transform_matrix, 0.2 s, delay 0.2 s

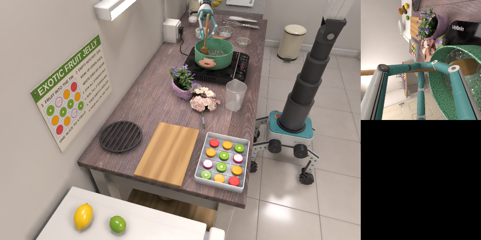R 625 243 209, -18 90 -40, -43 -44 -79, 5, tips 0 -6 198, 5 2 199, -14 9 199. Base. Camera 412 1464 808, 20 -69 -69, -96 -27 0
matrix: 0.885 -0.430 -0.179 0.625 -0.032 -0.440 0.898 0.243 -0.465 -0.789 -0.403 0.209; gripper: 0.005; thumb: 0.000 -0.006 0.198; index: 0.005 0.002 0.199; middle: -0.014 0.009 0.199
base: 0.000 0.000 0.000

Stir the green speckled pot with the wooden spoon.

matrix: 0.885 -0.430 -0.175 0.625 -0.035 -0.438 0.898 0.241 -0.463 -0.789 -0.403 0.209; gripper: 0.000; thumb: -0.001 0.002 0.195; index: -0.005 0.001 0.196; middle: 0.002 -0.002 0.192
